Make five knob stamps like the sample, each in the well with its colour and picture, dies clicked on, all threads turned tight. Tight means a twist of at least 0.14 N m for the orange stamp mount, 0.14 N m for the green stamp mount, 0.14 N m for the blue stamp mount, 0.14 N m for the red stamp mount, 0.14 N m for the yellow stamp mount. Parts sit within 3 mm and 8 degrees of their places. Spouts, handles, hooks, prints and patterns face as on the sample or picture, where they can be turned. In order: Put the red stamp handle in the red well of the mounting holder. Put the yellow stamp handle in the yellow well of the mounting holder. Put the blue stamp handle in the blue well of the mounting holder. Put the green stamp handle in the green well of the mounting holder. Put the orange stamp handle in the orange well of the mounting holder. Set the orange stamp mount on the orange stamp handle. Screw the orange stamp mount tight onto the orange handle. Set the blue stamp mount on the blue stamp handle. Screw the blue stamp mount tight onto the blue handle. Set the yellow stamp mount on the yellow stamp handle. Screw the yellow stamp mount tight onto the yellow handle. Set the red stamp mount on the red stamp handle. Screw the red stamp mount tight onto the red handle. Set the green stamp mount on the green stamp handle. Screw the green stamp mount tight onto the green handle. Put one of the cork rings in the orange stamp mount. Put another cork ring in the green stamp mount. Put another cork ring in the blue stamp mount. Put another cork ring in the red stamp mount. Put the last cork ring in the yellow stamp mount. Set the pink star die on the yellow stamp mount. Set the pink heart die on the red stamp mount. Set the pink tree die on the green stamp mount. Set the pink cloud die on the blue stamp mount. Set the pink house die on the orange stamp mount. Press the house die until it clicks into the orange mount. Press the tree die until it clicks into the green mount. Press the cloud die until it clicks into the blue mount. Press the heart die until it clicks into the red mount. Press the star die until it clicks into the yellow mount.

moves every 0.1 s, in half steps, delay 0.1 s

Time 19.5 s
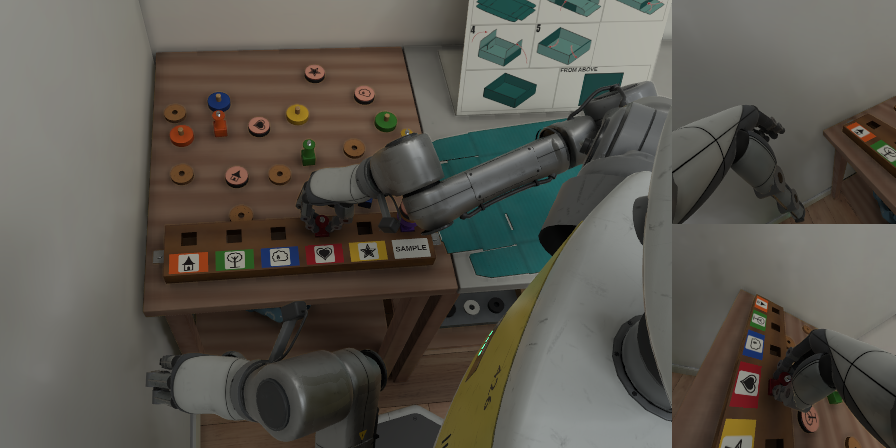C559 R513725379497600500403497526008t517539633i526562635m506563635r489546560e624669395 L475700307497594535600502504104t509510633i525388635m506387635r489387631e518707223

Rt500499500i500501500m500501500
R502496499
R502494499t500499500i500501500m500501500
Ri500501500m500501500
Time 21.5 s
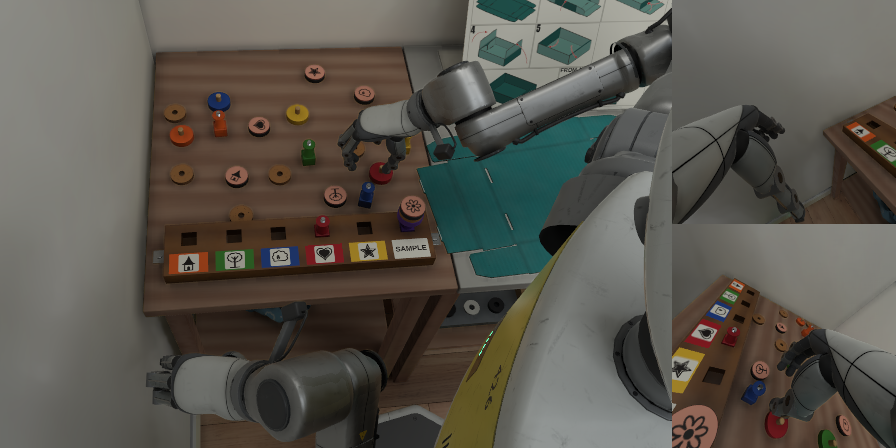C559 R536716410498600500402498522043t514521635i526580635m507581635r489543571e641628405 L475700307497594535600502504104t509510633i525388635m506387635r489387631e518707223

R565500586502498499500
R563504580500498497500
R556506571500498497500
R542510553502498499500
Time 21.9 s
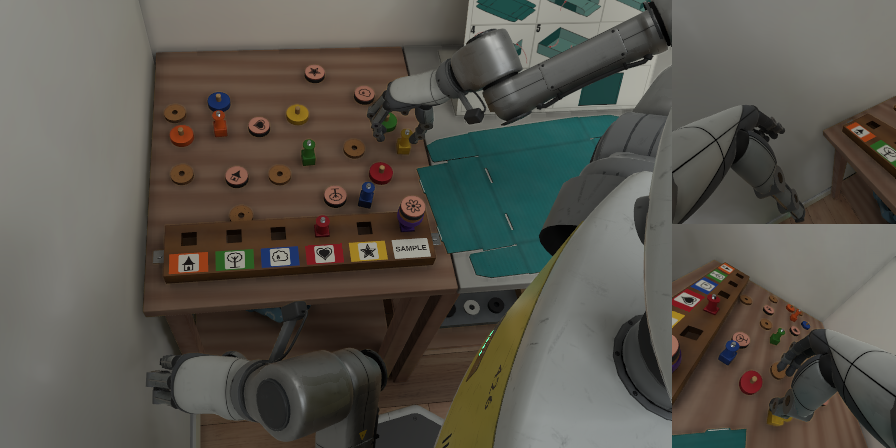C559 R547716425499600500402499520043t514521635i526580635m507581635r489543571e642616406 L475700307497594535600502504104t509510633i525388635m506387635r489387631e518707223

R531510536502498499500
R518508516502498499500
hold
R500498497
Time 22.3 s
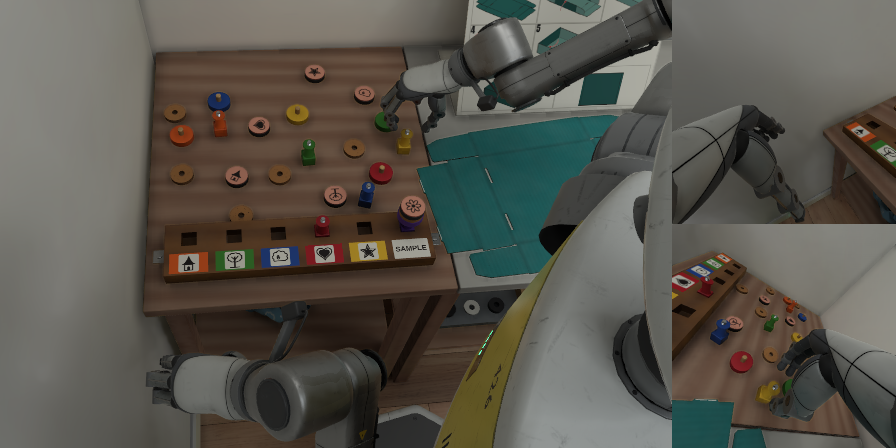C559 R553718432500600500402500519043t514521635i526580635m507581635r489543571e641611407 L475700307497594535600502504104t509510633i525388635m506387635r489387631e518707223

hold
R500500497t501503500i500498500m500498500
R500516497t501507500i500495500m500494500
R499534498t502510500i500492500m500491500
R499540498t502511500i500490500m500490500
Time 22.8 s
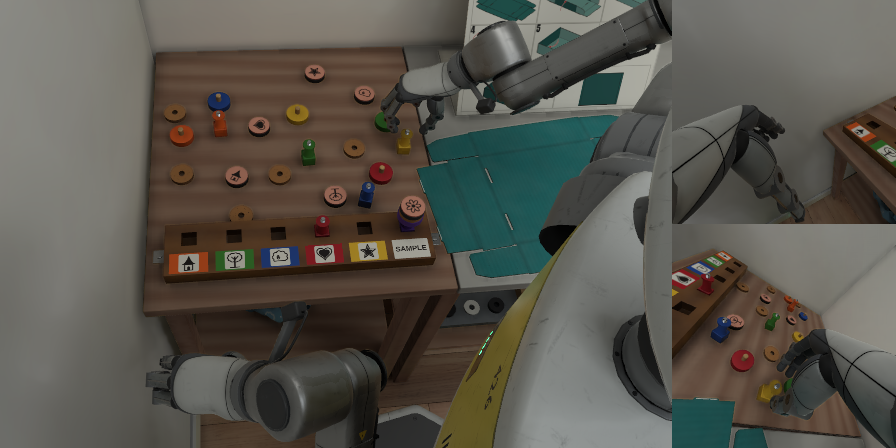C559 R553722432500600500402500519032t515528635i526576635m507575636r489543571e640615407 L475700307497594535600502504104t509510633i525388635m506387635r489387631e518707223

R499536498t502511500i499489500m500489500
R500522497t501504500i499489500m500494500
Rt501504500i500495500m500494500
Rt500502499m500498499
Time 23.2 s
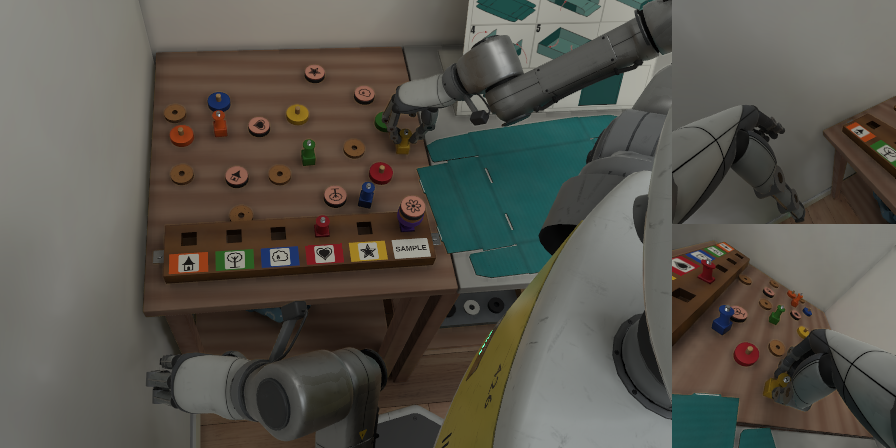C559 R552727432500600500402500519012t516536635i526564636m507565636r489543571e640620407 L475700307497594535600502504104t509510633i525388635m506387635r489387631e518707223

Rt501510497i499497498m500495498r500500498
Rt501512496i499495498m500495497r500500497
Rt501512496m499494497r500500497
Rt501513496i499494498m499493497r500500497
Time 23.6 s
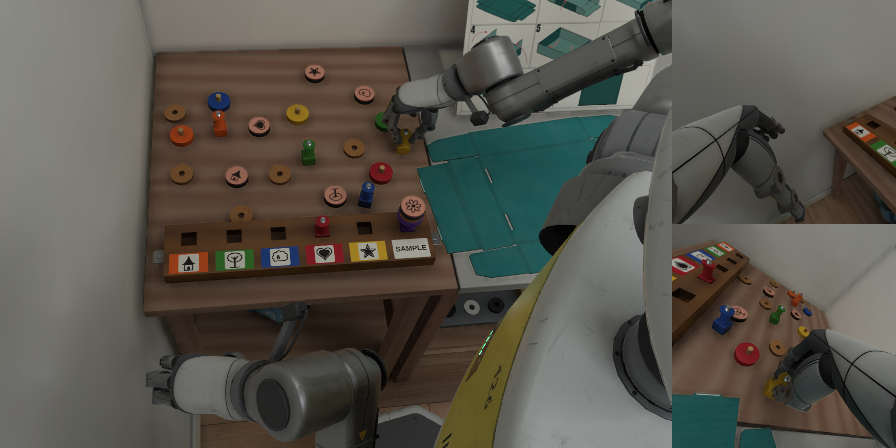C559 R552727432500600500402500519009t517539634i526564635m507564635r489543569e640620407 L475700307497594535600502504104t509510633i525388635m506387635r489387631e518707223

R500496497t501512496r500500497
R503486498t500512496r500500497
R502474496t500512496r500501497
R495462484500498500500t500512496r500501497
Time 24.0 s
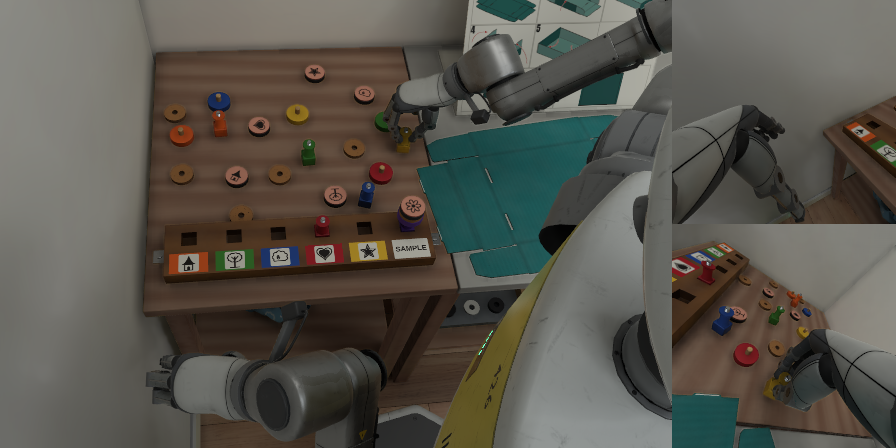C559 R553725432500600500402500519008t517539634i526563635m506564635r489543565e640618407 L475700307497594535600502504104t509510633i525388635m506387635r489387631e518707223

R488454469500496500500t500512496r500501497
R479454445500494500500t500512496r500501497
R472458423500494500500t500512496
R465466410500492500500t500513496i499493498m500493497r500501499
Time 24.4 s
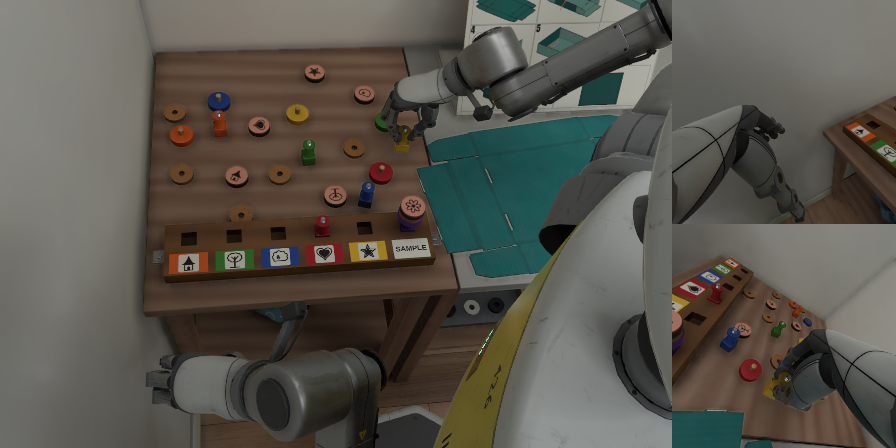C559 R548717422500600500401500516008t517539634i526563635m506564635r489545561e642614406 L475700307497594535600502504104t509510633i525388635m506387635r489387631e518707223

R464470406500492500500t500515495m500492497r500502499
R464474409500494500500t500517494i498492497m500491496
R465476408500494500500t500518494i498491497m500490496
R464480406498494501500t500518494
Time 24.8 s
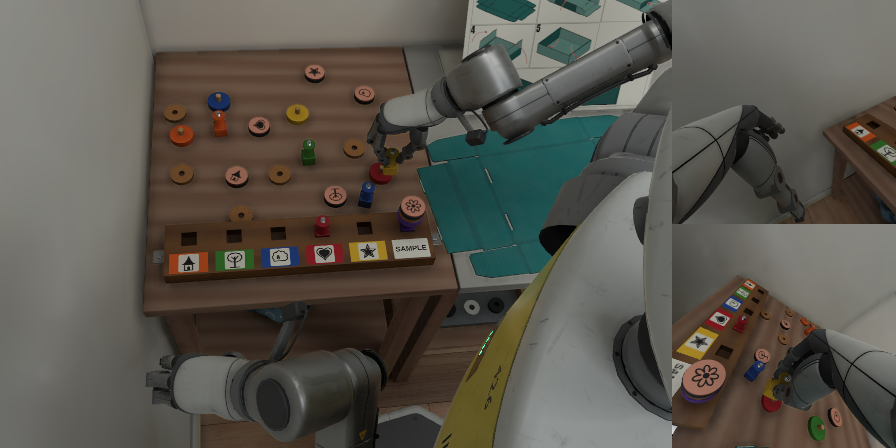C559 R542712406500600501401500512007t517540634i526563635m506564635r489547560e643617405 L475700307497594535600502504104t509510633i525388635m506387635r489387631e518707223

R464482406498494501500t500518494
R465490413498494501500t500517493
R469498422500492500500t500517493
R478512443500492500500t500517493
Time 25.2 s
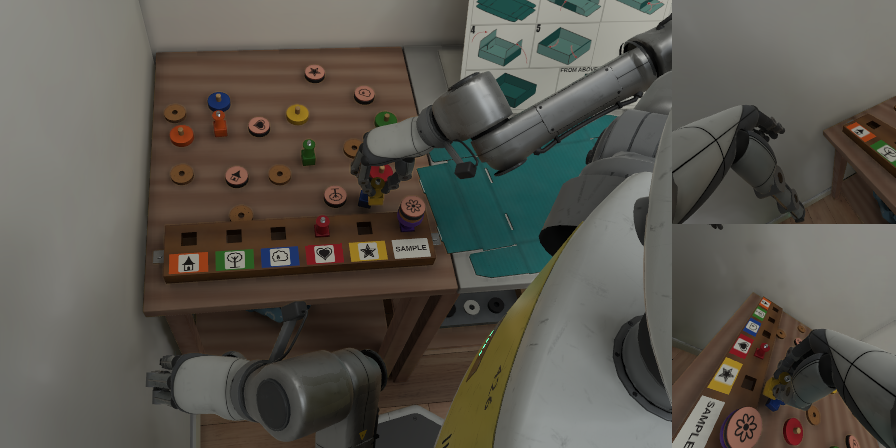C559 R534710388500600501400500507007t517540634i526563635m507564635r489547560e641629405 L475700307497594535600502504104t509510633i525388635m506387635r489387631e518707223

R487520464500494500500t499517493
R495514484t499514495i498493497m499492496
R499504493t498511496i499495498m500493497
Rt498511496
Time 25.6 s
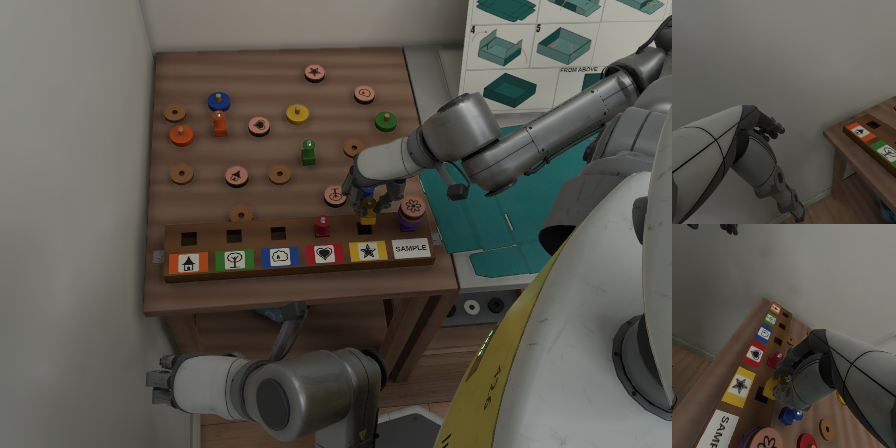C559 R532713381500600501400500504007t517539633i526563635m506563635r489547560e638639404 L475700307497594535600502504104t509510633i525388635m506387635r489387631e518707223

Rt498511496
R500502497498498501500t498512496
R502518499500494503500t498512496
R503536500499490506500t498512496
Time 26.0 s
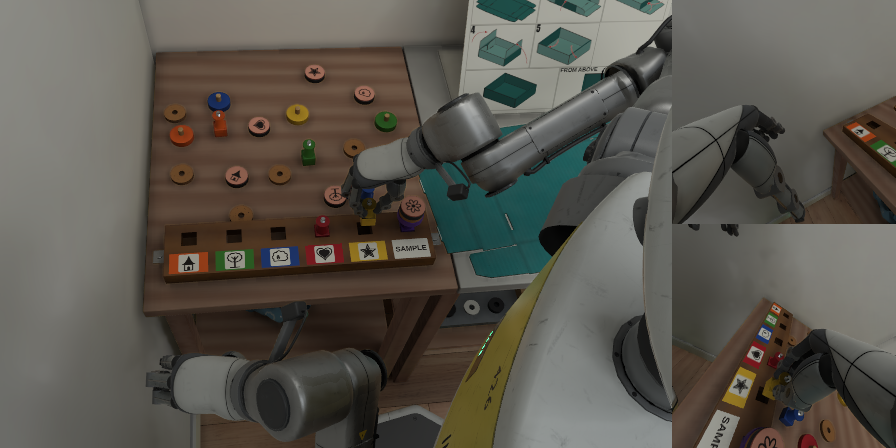C559 R532713381499600500400499503008t517539633i526563635m507563635r489547560e638639404 L475700307497594535600502504104t509510633i525388635m506387635r489387631e518707223

R502536499501492504500t498512496
R502526499t498512496
R499518498t498512496
R499516498t498512496
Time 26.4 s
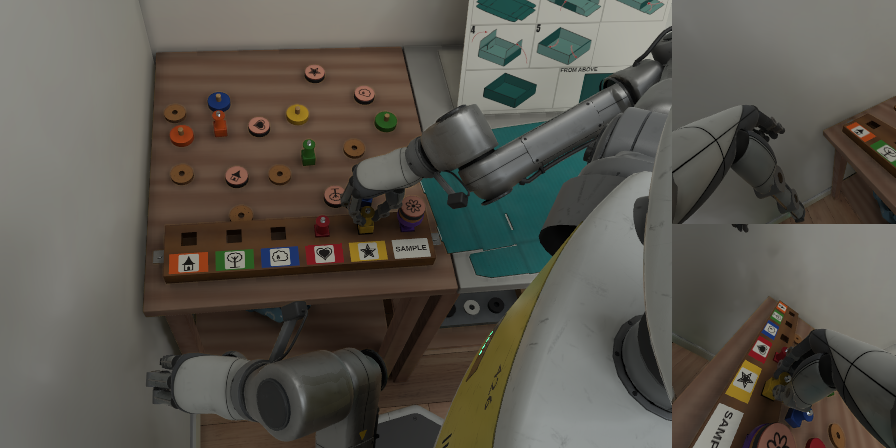C559 R532720382497600501400497499008t517539633i526563635m507563635r489547560e639642402 L475700307497594535600502504104t509510633i525388635m506387635r489387631e518707223

R500520497t498512496
R502524499t498512496
R502516499t498512496
Rt498512496
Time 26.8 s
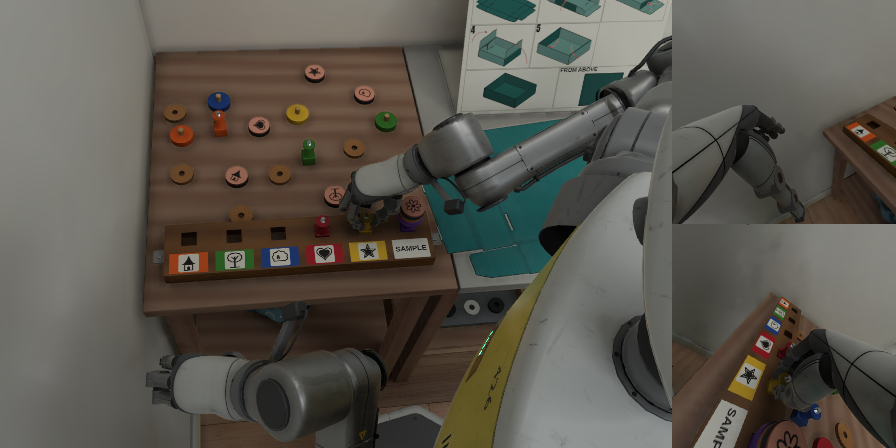C559 R532725382497600500400497499008t517539633i526563635m507563635r489547560e639646400 L475700307497594535600502504104t509510633i525388635m506387635r489387631e518707223

R500500497t498512496
Rt498512496
Rt498509498i499496499m499495498
R500498497t499503499i500499499m500498499
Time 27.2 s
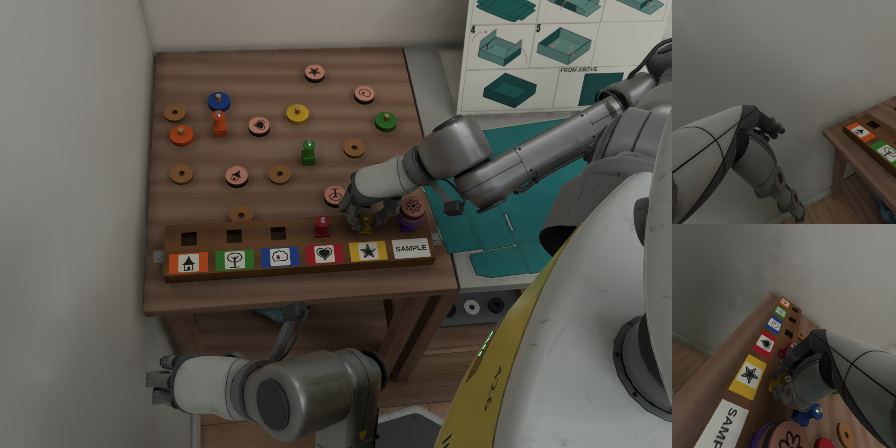C559 R532725382497600501400497499008t517539634i526562635m507563635r489547560e639647400 L475700307497594535600502504104t509510633i525388635m506387635r489387631e518707223

Rt500500499i500501500m500501500
R502496499t500500499
Rt500499500i500501500m500501500
R500494497i500501500m500501500
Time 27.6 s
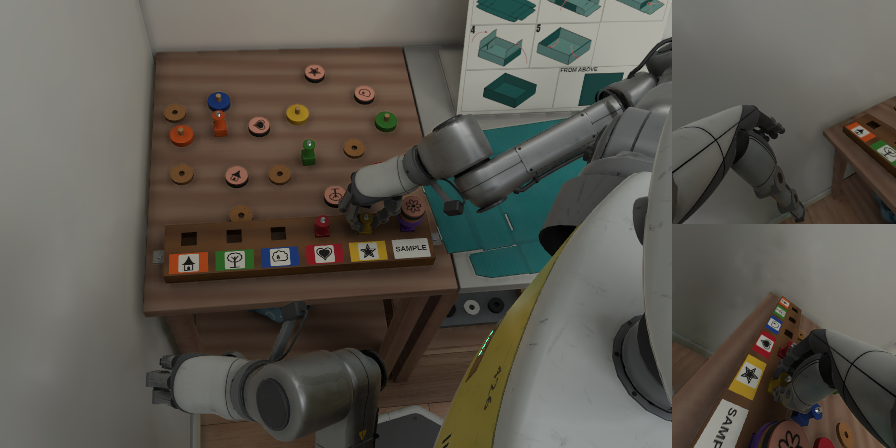C559 R532725382497600501400497499011t516537633i526564635m507565635r489547560e639647400 L475700307497594535600502504104t509510633i525388635m506387635r489387631e518707223

Rt500497500i500503500m500503500
Rt499493500i500507500m500507500r500499503
R502494499t498490500i500510500m500510500r500497506
R502488499t498488500i500512500m500511500r500497507
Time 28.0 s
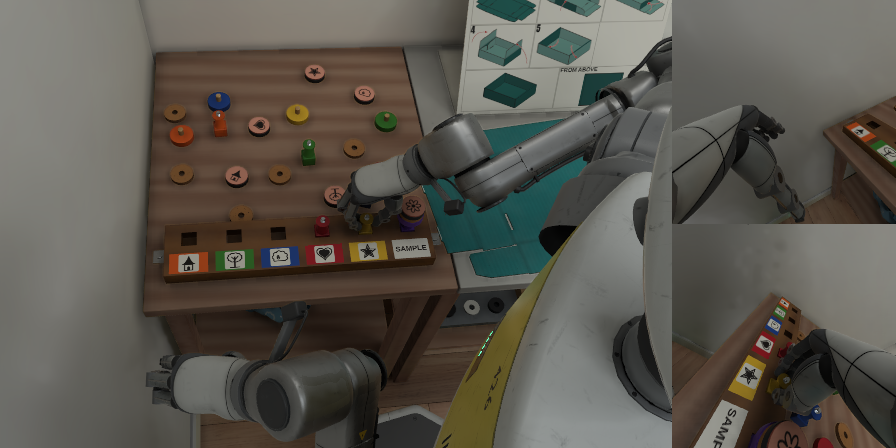C559 R532724382497600500400497499021t516532634i526569635m507570635r489546562e639646400 L475700307497594535600502504104t509510633i525388635m506387635r489387631e518707223

R500480497t498491500i499509500m500509500r500498507
R500470497m500505500
R502460499r500500503e498464517
R502458506500512500500e503472508
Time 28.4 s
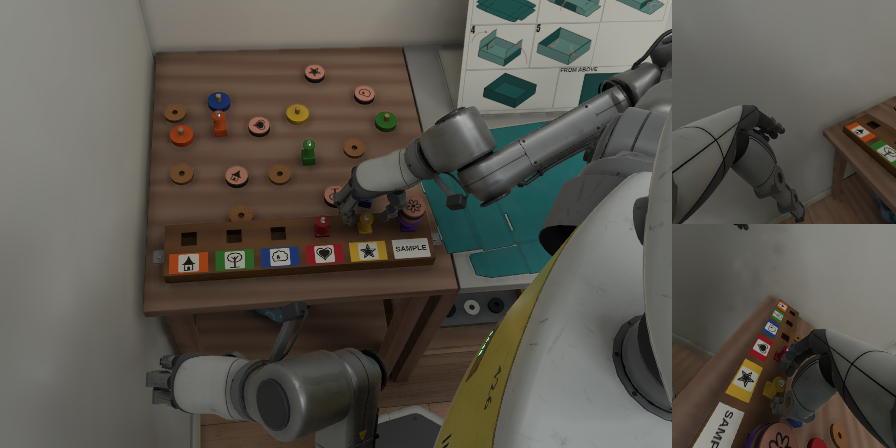C559 R532720382497600501400497499042t514522634i525580635m507580635r489543570e639644401 L475700307497594535600502504104t509510633i525388635m506387635r489387631e518707223

R502460516499526498500r500500501
R504476538499534498500
R505494558499534498500
R505508565500534497500
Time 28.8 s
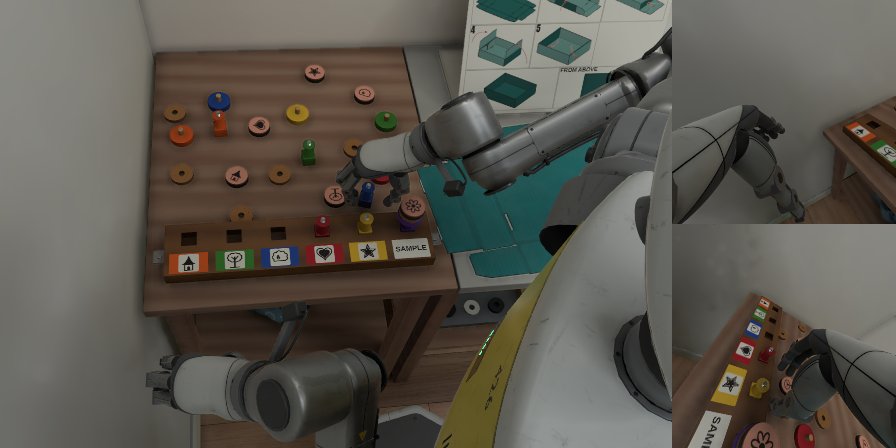C559 R532714387498600500401498516042t514521634i525580635m507580635r489543571e641640401 L475700307497594535600502504104t509510633i525388635m506387635r489387631e518707223

R505516558500534497500
R504520540502534499500
R501518524502532499500
R502510509502520499500
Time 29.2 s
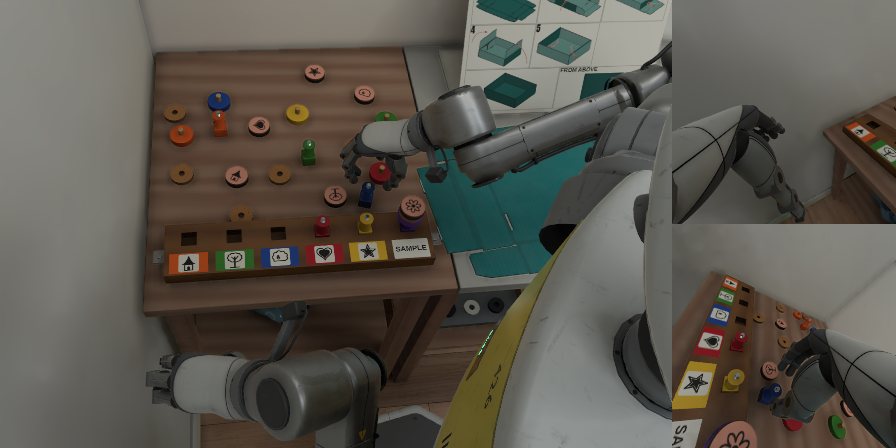C559 R533718399500600499409500542043t514521634i525580635m507580635r489543571e642647397 L475700307497594535600502504104t509510633i525388635m506387635r489387631e518707223

R501502502
hold
hold
R499518498t500501500m500498500
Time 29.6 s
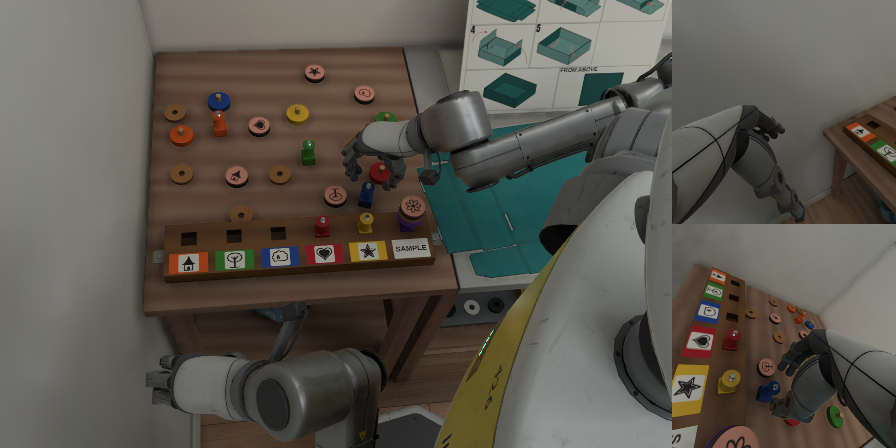C559 R533718399500600500411500545043t514521634i525580635m507580635r489543571e642649396 L475700307497594535600502504104t509510633i525388635m506387635r489387631e518707223

R499538498502502499500t501505500i500496500m500495500
R499544498t501508501i500493501m500492500
R500536497t502510501i500490501m500490500
R500522497t502510500i500489500m500489500
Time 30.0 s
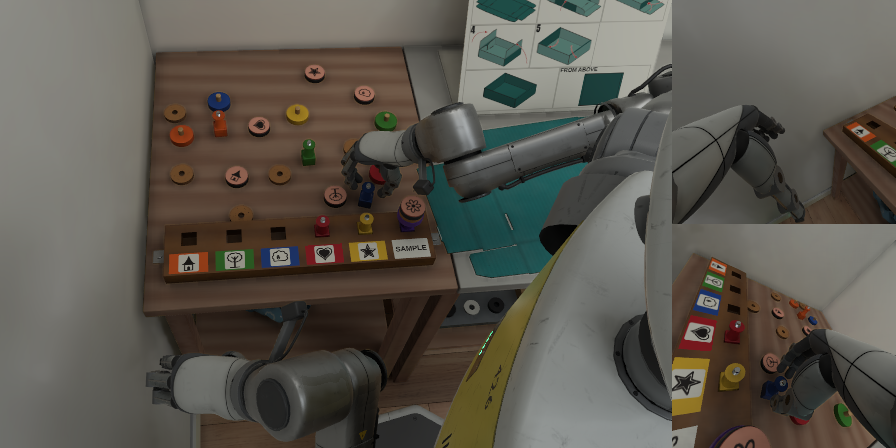C559 R533726400501600500411500546031t515527634i525575636m507574635r489543571e641654393 L475700307497594535600502504104t509510633i525388635m506387635r489387631e518707223

Rt502510500i500489500m500490500
Rt501504500i500494500m500495500
Rt501503500i500496500m500496500
Rt500503499i500498499m500497499
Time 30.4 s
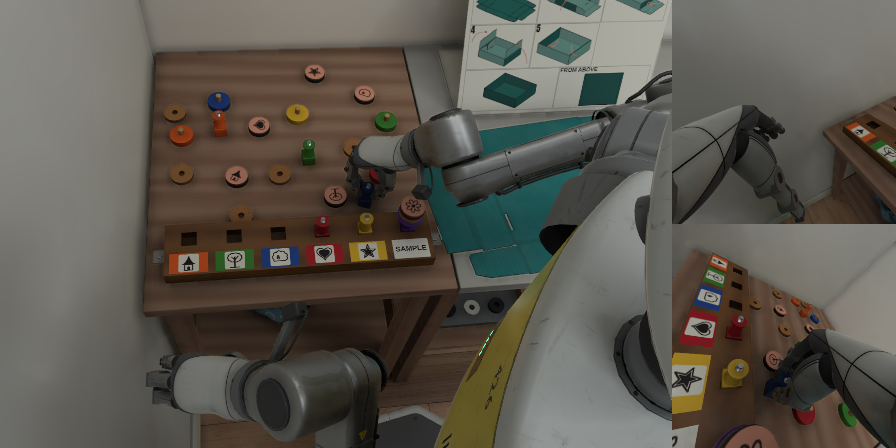C559 R533728399501600500411500546012t516536635i525564636m507564636r489543571e641656392 L475700307497594535600502504104t509510633i525388635m506387635r489387631e518707223

Rt501510497i499495498m500495498r500500497
Rt501515494i499493497m499493496
R502496499t501515495r500500497
R502486499t501514495i499492497m499492496r500500497
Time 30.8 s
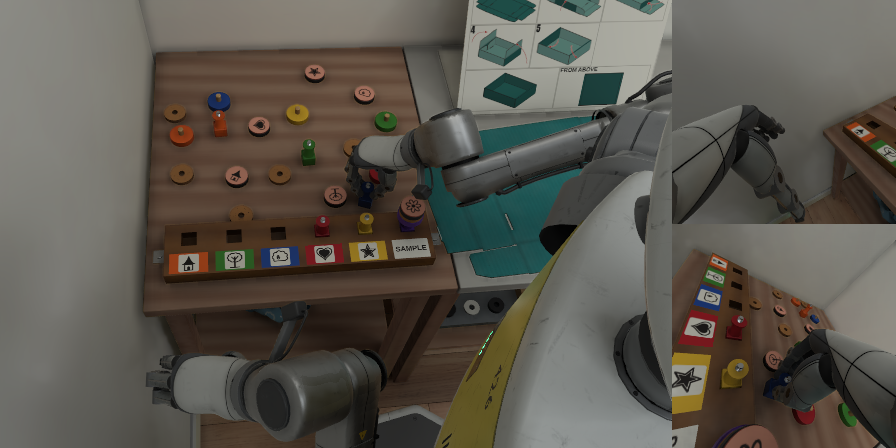C559 R533728400501600500411500546008t517538634i526562635m507563635r489543568e641656392 L475700307497594535600502504104t509510633i525388635m506387635r489387631e518707223

R499474496501498502500t501513496i499493498m500492497r500500497
R484464487501492502500t501513496r500500497
R466460476500486500500t501513496i498494498r500501497
R441454465500482500500t501513496r500501497
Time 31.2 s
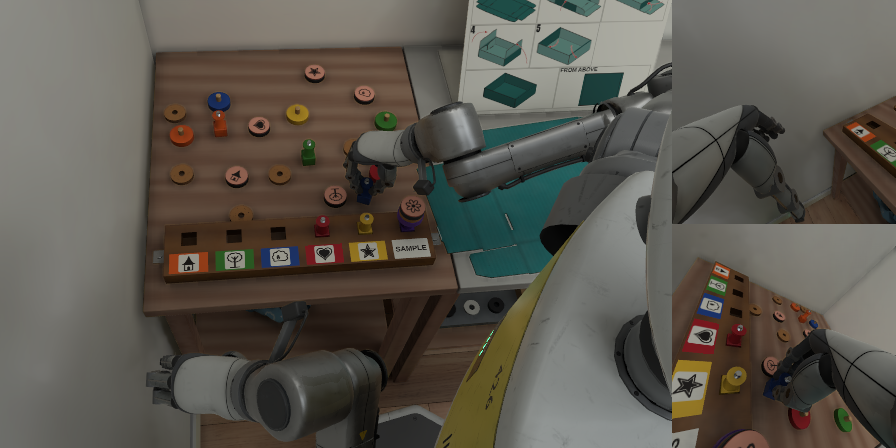C559 R531722398500600501410499543007t517538634i526561635m507563635r489544565e641654394 L475700307497594535600502504104t509510633i525388635m506387635r489387631e518707223

R424450455500480500500t501513496r500501497
R418450450500480500500t501514496r500501498e416514546
R418452448499480498500t501516495i499493498m500491496r500501498
R415456447497482500500t501518493i498492497m500490495r500502499
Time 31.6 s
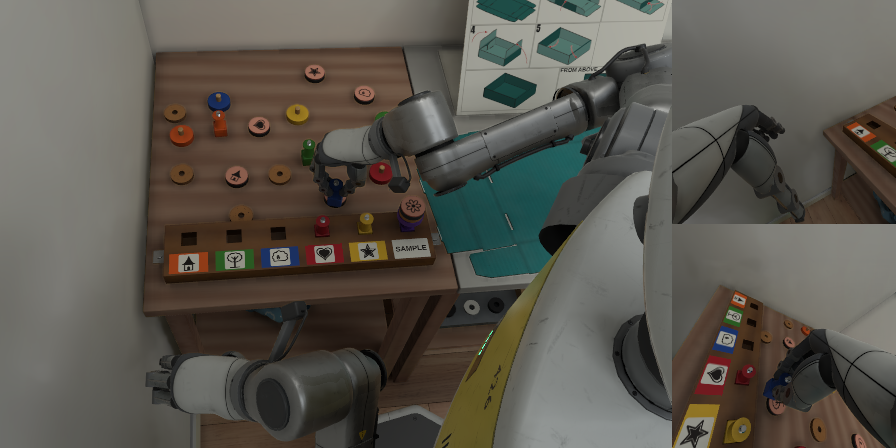C559 R515713390500600501405500530007t517538634i525561635m507563635r489545561e627656402 L475700307497594535600502504104t509510633i525388635m506387635r489387631e518707223

R415462447498482501500t501519493i498491497m499489495
R420480451498482501500t501516494i498492497m499490495
R430500456500480500500t500513495i499493497m499491496
R454520470500480500500t500515495i499492497
